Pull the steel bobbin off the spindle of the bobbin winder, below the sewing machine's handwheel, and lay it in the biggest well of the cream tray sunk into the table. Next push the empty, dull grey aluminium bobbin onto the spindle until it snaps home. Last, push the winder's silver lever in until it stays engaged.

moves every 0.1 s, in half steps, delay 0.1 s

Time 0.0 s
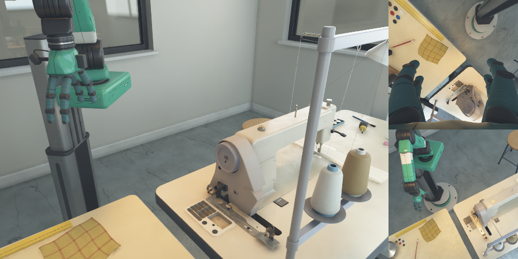C525 R422565435500600500515500599126t518426647i518574647m482574647r482426647e407467500

hold
R500502500
R500510500e500510500
R500520500e500520500
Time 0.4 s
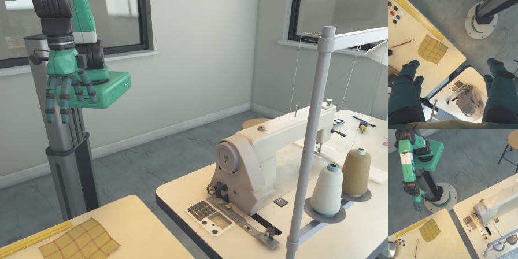C525 R422565435500600500515500599126t518426647i518574647m482574647r482426647e407467500

R500530500e500532500
R500538500e500538500
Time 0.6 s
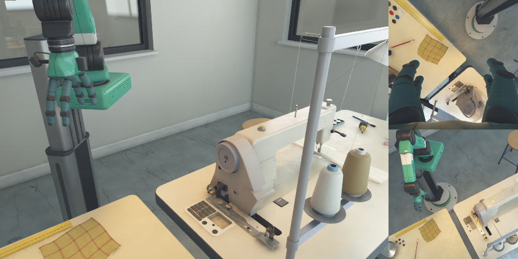C525 R422569435500600500515500599126t518426647i518574647m482574647r482426647e407471500

R500546500e500544500
R500554500e501548496
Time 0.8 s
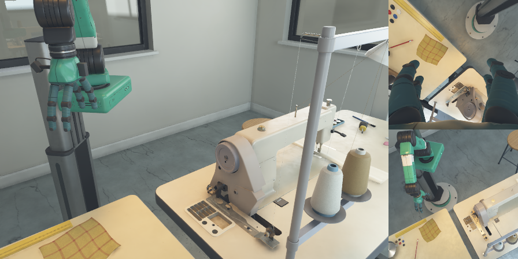C525 R422572435500600500515500599126t518426647i518574647m482574647r482426647e407475500

R500552500e500546498
R500550500e500546498
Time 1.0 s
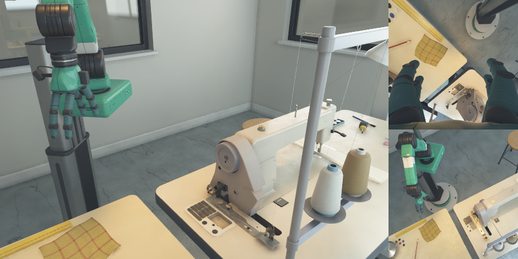C525 R422579435500600500515500599126t518426647i518574647m482574647r482426647e408480500

R500546500e500544500
R500542500e500544500
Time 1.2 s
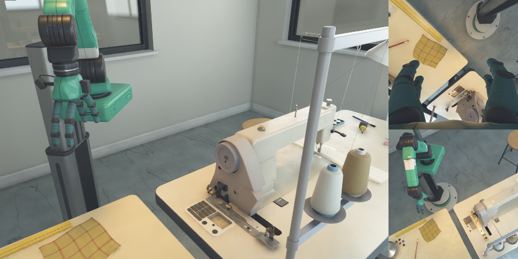C525 R422583435500600500515500599126t518426647i518574647m482574647r482426647e408485500

R500542500e500542502
R500544500e500544500
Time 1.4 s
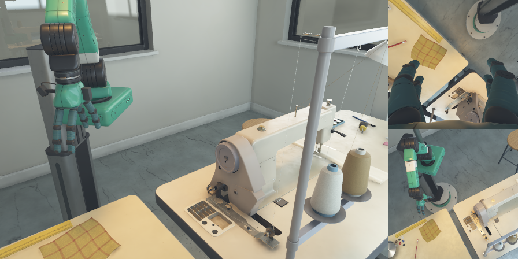C525 R422587435500600500515500599126t518426647i518574647m482574647r482426647e408489500

R500544500e500544500
R500544500e500544500
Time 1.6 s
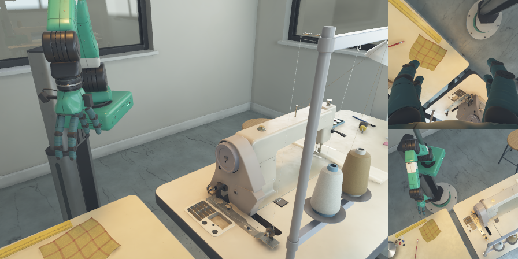C525 R422592435500600500515500599126t518426647i518574647m482574647r482426647e408494500

R500542500e500544500
R500544500e500544500
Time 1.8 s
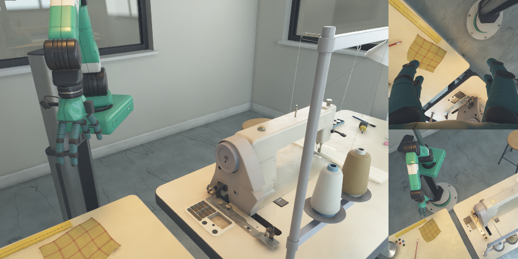C525 R422596435500600500515500599126t518426647i518574647m482574647r482426647e408498500

R500542500e500542502
R500544500e500542500
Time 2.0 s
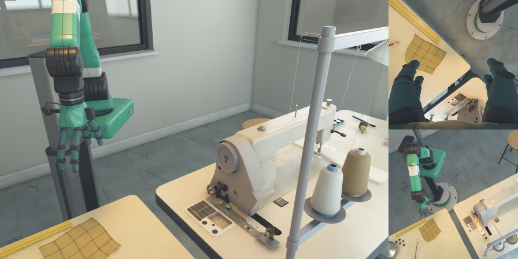C525 R422602435500600500515500599126t518426647i518574647m482574647r482426647e408503500

R500542500e500542500
R500542500e500542500
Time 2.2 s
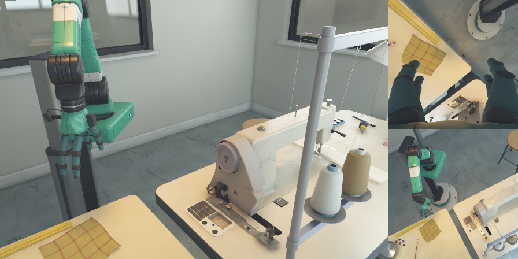C525 R422605435500600500515500599126t518426647i518574647m482574647r482426647e408507499

R500540500e500542502
R500542500e500544502
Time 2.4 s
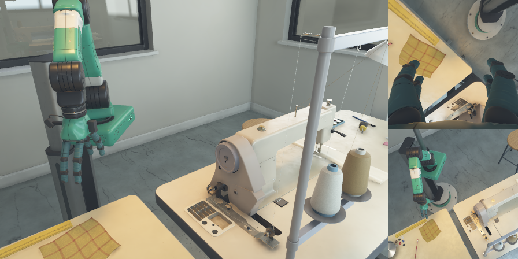C525 R422609435500600500515500599126t518426647i518574647m482574647r482426647e408511500

R500544500e500544500
R500544500e500544500
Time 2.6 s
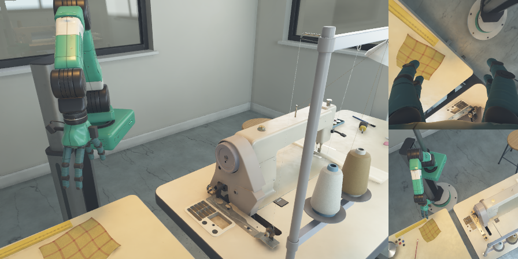C525 R422614435500600500515500599126t518426647i518574647m482574647r482426647e408516500

R500544500e500544500
R500544500e500544500
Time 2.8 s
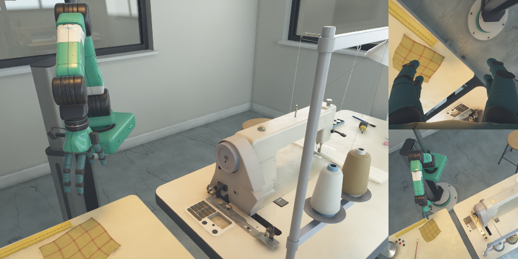C525 R422618435500600500515500599126t518426647i518574647m482574647r482426647e408520500

R500542500e500542500
R500534500e499540504
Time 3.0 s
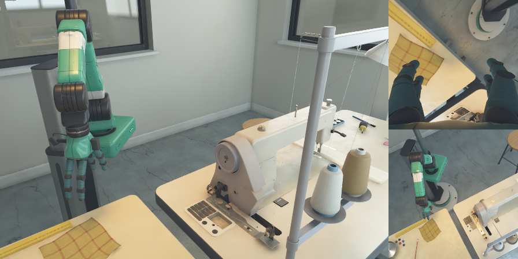C525 R422623435500600500515500599126t518426647i518574647m482574647r482426647e408525500

R500524500e499534506
R500512500e499520504
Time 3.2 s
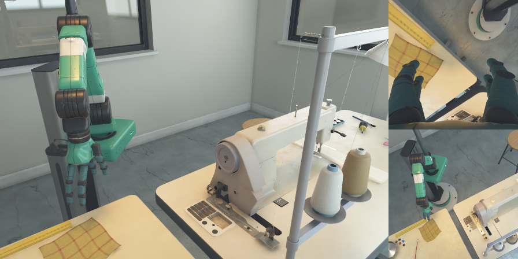C525 R422627435500600500515500599126t518426647i518574647m482574647r482426647e407529500

hold
hold
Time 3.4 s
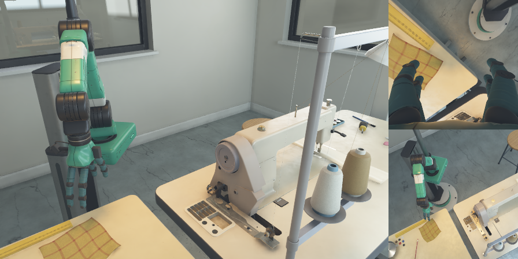C525 R422627435500600500515500599126t518426647i518574647m482574647r482426647e407529500

R520502501492494499500t500503500i500497500m500497500r500503500
R540502503482490498500t500505502i500492503m500492503r500508503
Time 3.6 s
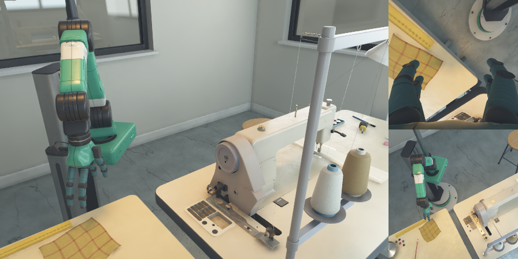C525 R422627435500600499515501599126t518426647i518574647m482574647r482426647e408529501

R554502503474486498500t500504500i500496500m500496500r500504500
R554502503472484498500t500503499i500497499m500497499r500503499
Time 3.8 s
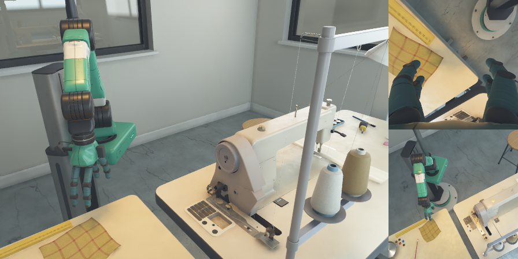C525 R427627435501600492511508599123t518430648i518569648m482569648r482431648e409527504

R556502502472482496500t500502499
R556502504473482494500t500505500i500498499m500498499r500502499
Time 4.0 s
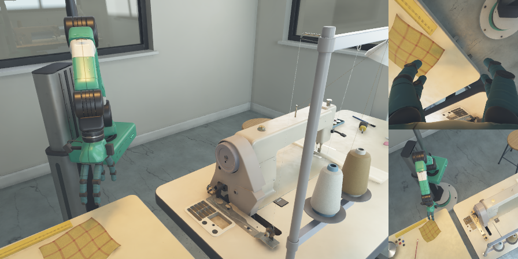C525 R433627435502598482505518598119t518432647i518567647m482567647r482433647e411526508

R556500504473482492500t500504500i500496500m500496500r500504500
R556502504475482493500t500509500i500495500m500495500r500505500
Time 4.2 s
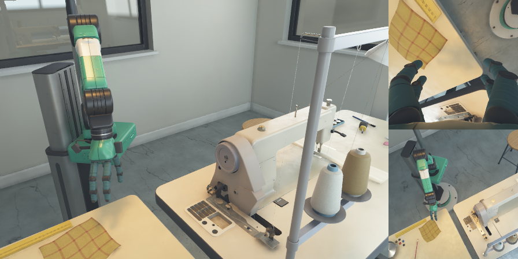C525 R438628435506596473499527596115t518435647i518566647m482566647r482434647e412525511

R554500503475482493500t500502500i500495500m500495500r500505500
R554502501475480491500t500507500i500496500m500496500r500504500
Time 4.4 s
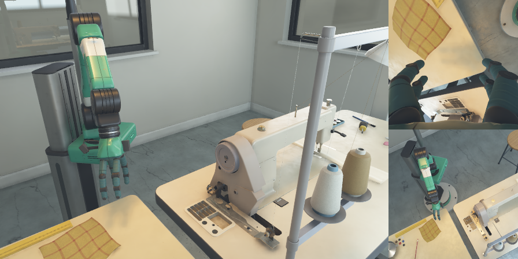C525 R446627435511592463492538592106t518440647i518562647m482562647r482438647e413524513

R556502504475480489500t500506500i500496500m500496500r500504500
R554502503476482487500t500508500i500490500m500490500r500510500
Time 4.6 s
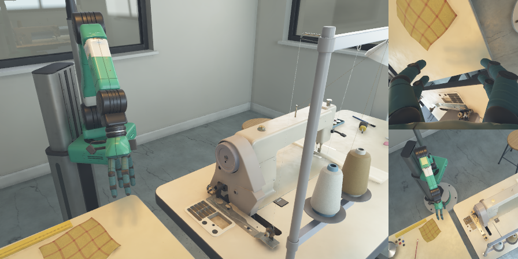C525 R450627435516589458488544589102t518442647i518560647m482560647r482440647e414524514

R554502503476480487500t500505500i500495500m500495500r500505500
R552500503478480485500t500506500i500496500m500496500r500505500
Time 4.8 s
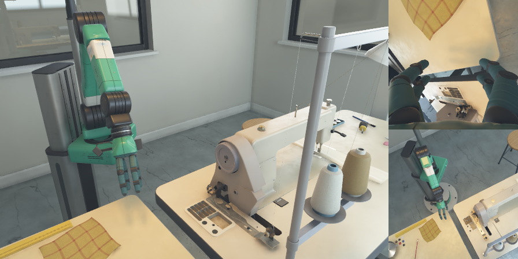C525 R457627435525583450484555582090t518448647i518554647m482554647r482446647e415524515

R552502503480480485500i500495500m500495500r500505500
R552504505480482487500t500505500
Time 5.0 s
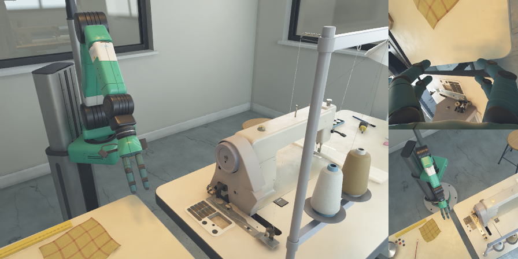C525 R462627435531579447482560578087t518450647i518553647m482553647r482447647e416524515

R550504503480482487500t500505500i500495500m500495500r500505500
R550504503480482487500t500505500i500495500m500495500r500505500
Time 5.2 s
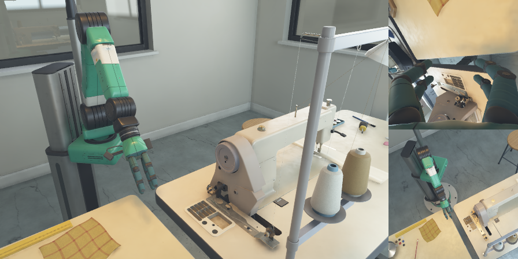C525 R467627435537573443480566572081t518453647i518550647m482550647r482450647e418525513

R548504502480480487500t500505500i500495500m500495500r500505500
R548506502480478487500t500506500i500490500m500490500r500505500
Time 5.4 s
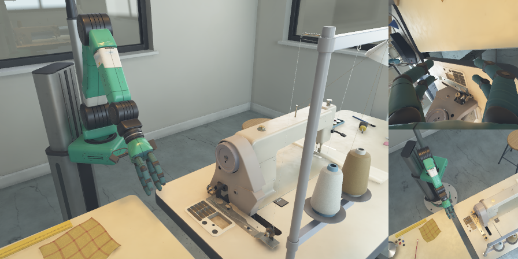C525 R472627435544567441478572566075t518456647i518547647m482547647r482453647e420526512

R546506500482478485500t500505500i500495500m500495500r500505500
R544508502484478486500t500504500i500495500m500495500r500510500
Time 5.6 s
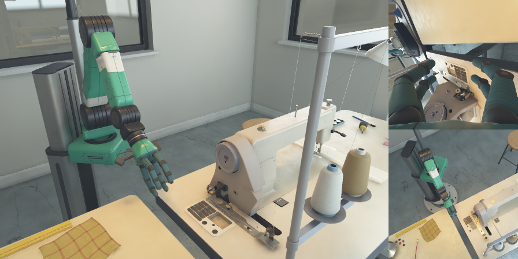C525 R478628435552561440477578559066t518460647i518542647m482542647r482456647e422528509

R544508502484478486500t500505500i500495500m500495500r500505500
R542508500484476488500t500505500r500505500
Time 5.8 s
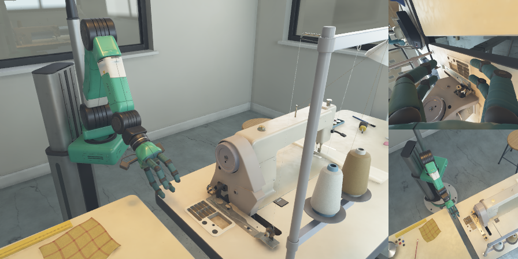C525 R482628436559555441476582552062t518462647i518540647m482540647r482461647e424530505

R542510500484476488500t500505500i500495500m500495500r500505500
R540510499486476486500t500505500i500495500m500495500r500505500
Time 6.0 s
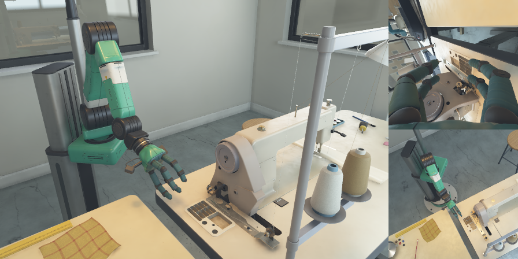C525 R487629436566549443475586545055t518466647i518537647m482537647r482463647e426533501

R540514501486476486500t500506500i500495500m500495500r500505500
R538516501488476486500t500506500i500495500m500495500r500505500
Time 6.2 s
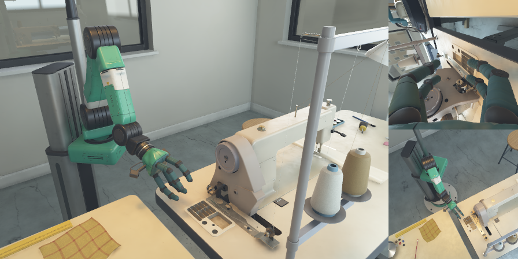C525 R492630436573543447476589539049t518469647i518534647m482534647r482466647e428536497

R532516502489478488500t500505500i500495500m500495500r500505500
R524514501491484491500i500495500m500495500r500505500
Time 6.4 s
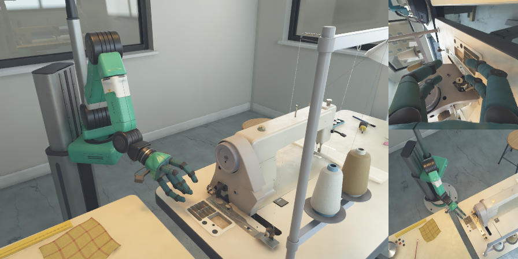C525 R496632436580536453477592532041t518474647i518530647m482530647r482470647e430540493

R512508502495490493500i500495500m500495500r500505500
R506504501t500506498i500493498m500493498r500507498
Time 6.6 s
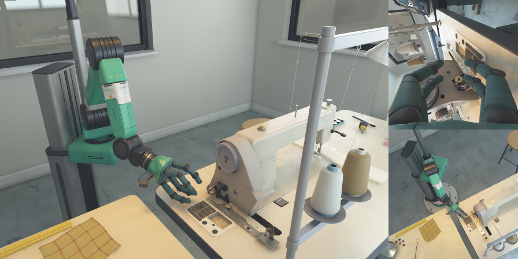C525 R498633437583534455478593529037t518475647i518528647m482528647r482472647e431542490

Rt500509497i500488497m500488497r500512497
Rt500499500i500499500m500499500r500501500
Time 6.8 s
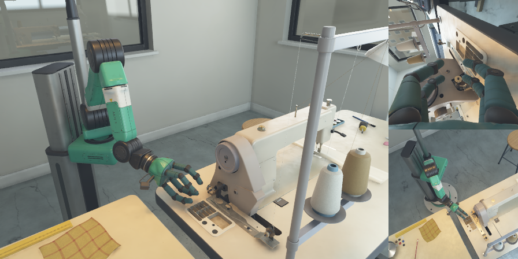C525 R498633437583533455479593529030t518478646i518524646m482524646r482476646e431543490

hold
hold
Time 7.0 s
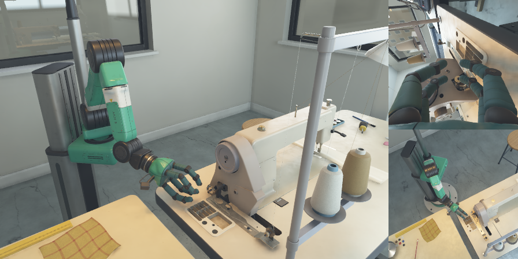C525 R498633437583533455479593529029t518477646i518522646m482522646r482478646e431543490

hold
hold
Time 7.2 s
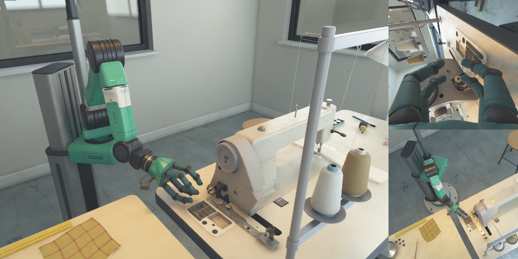C525 R498633437583533455479593529032t518476646i518524646m482524646r482476646e431543490

R514508502t500501500i500499500m500499500r500501500
R528518504t500505499i500493499m500493499r500507499
R535522507t500504500i500497500m500497500r500503500
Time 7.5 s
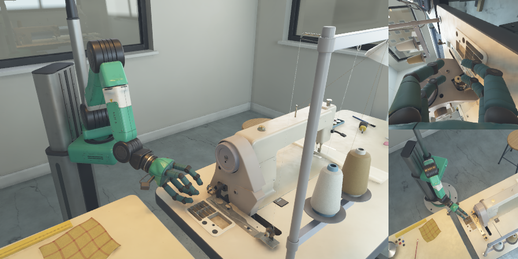C525 R500634437583533456479593529031t518476646i518523646m482523646r482477646e433544489

R531520508t500507498i500490497m500490497r500510497
R527512510t500499500i500501500m500501500r500499500
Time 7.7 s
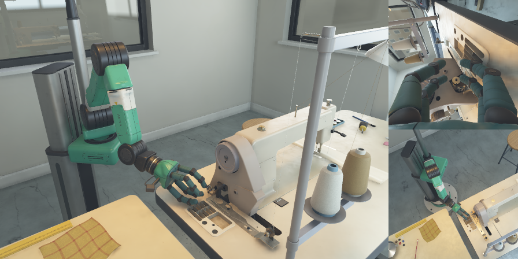C525 R503636438583533456479593529024t518480646i518520646m482520646r482480646e436546489

R523508511t500499501i500502501m500502501r500498501
R518504513
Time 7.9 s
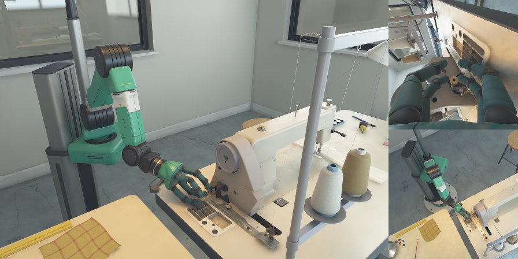C525 R506637438583533456479593529021t518481646i518518645m482518645r482483645e438547490

R516502512
hold
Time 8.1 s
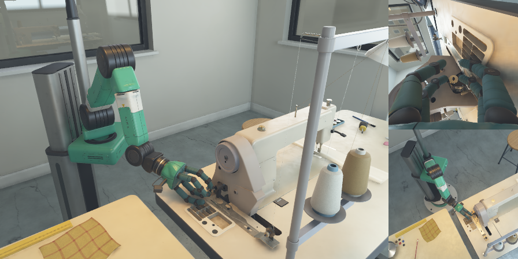C525 R508638440583533455479593529024t518480647i518519646m482520646r482480646e439547490

R504500503
Ri500502501
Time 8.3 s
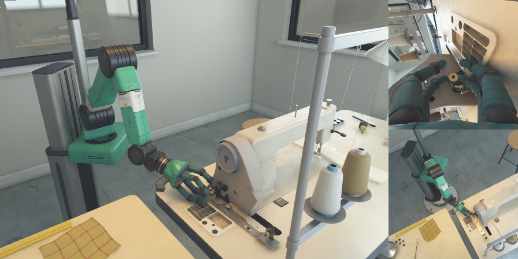C525 R509638440583533455479593529024t518480647i518520646m482520646r482480646e440547491

hold
Rt500505500i500496500m500496500r500504500
Ri500495500
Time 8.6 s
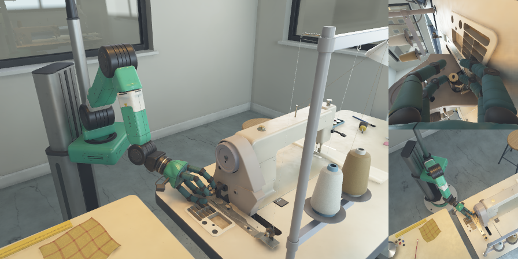C525 R509638440583533455479593529023t518481647i518520647m482520646r482481646e440547491

Rt500505500i500495500m500495500r500505500
Rt500505500i500495500m500495500r500505500
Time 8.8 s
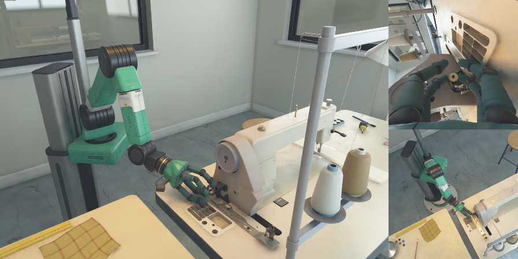C525 R509638440583533455479593529015t518485647i518516647m482517647r482483647e440547491

Rt500505500i500495500m500501500r500499500
Rt500505500i500495500m500501500r500499500
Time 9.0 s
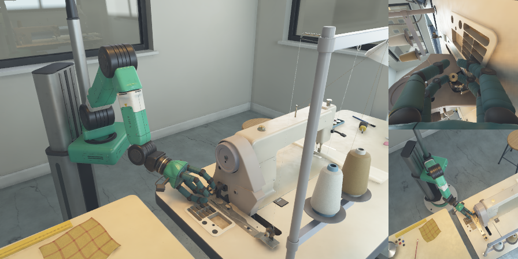C525 R509638440583533455479593529009t518488647i518513647m482517647r482483647e440547491

Rt500505500i500495500
Rt500505500i500494500
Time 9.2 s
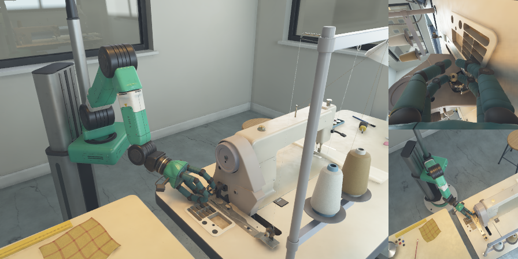C525 R509638440583533455479593529003t518491647i518510647m482518647r482483647e440547491

Rt500505500i500494500
Rt500502499i500497499m500495499r500504499
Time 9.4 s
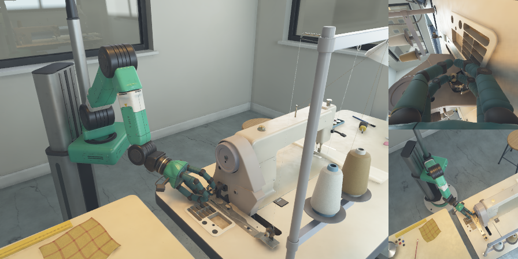C525 R509638440583533455479593529000t518494647i518508647m482518647r482483647e440547491

R498500500t500504497i500493496m500491497r500509497
R491500493t500502498i500496497m500492498r500508498
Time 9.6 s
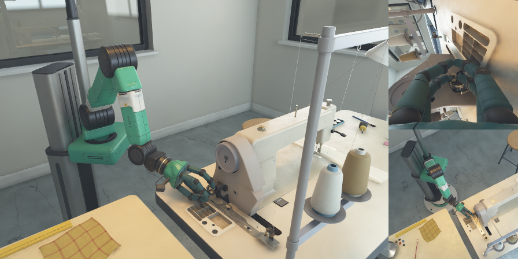C525 R509638440583533455479593529000t518494646i518507647m482516647r482484647e440547491

R482500487t500501500i500499500m500499500r500501500
R478496481495494503500t500503499i500495498m500495498r500505498
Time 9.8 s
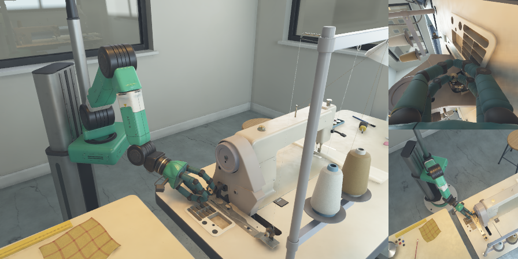C525 R507638439583533455479593529000t518494646i518507646m482516647r482484647e438547490

R485492480491486507500r500505498
R489486474483478510500
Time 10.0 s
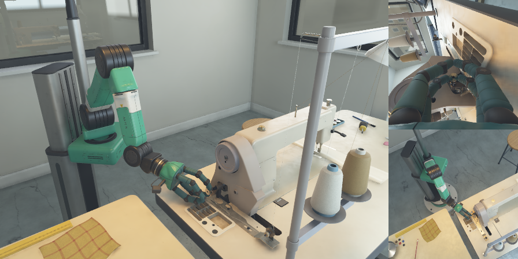C525 R505637437584533458475594525000t518494646i518507646m482516646r482484646e436547488

R494484473476470513500
R496482467470462516500
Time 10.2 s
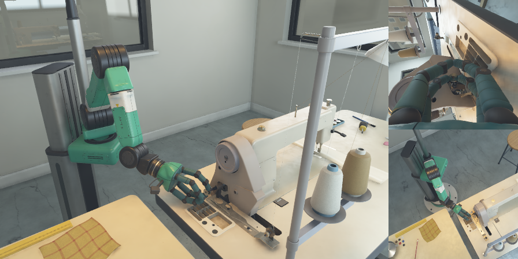C525 R505635434588534466468594511000t518494646i518507646m482516646r482484646e433547486

R501484464467458518500
R505488462463456519500
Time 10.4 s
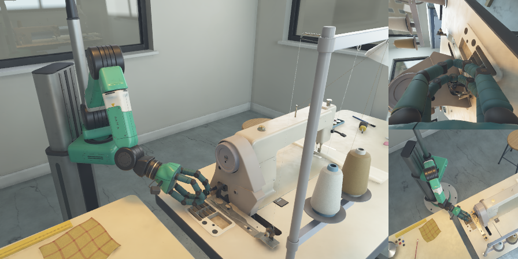C525 R505634431589536473462593498000t518494646i518507646m482516646r482484646e430547484

R509492467463456519500
R512496471463456517500
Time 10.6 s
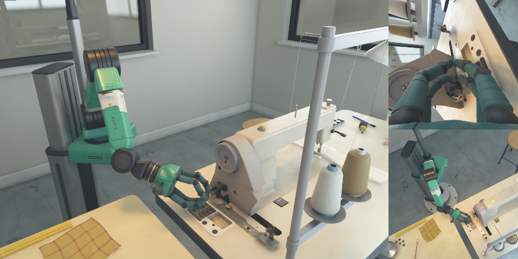C525 R506633428590539482458588480000t518494646i518507646m482516646r482484646e429549481

R515500478463456517500
R518504484463456519500
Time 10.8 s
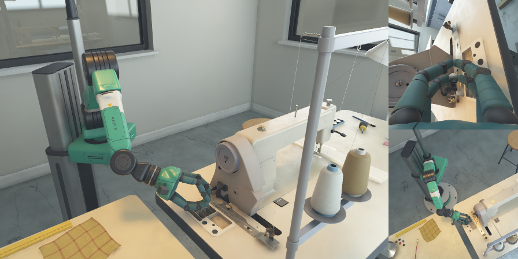C525 R507633426590543491457582462000t518494646i518507646m482516646r482484646e429552479

R520504489463456519500
R520502489463456519500
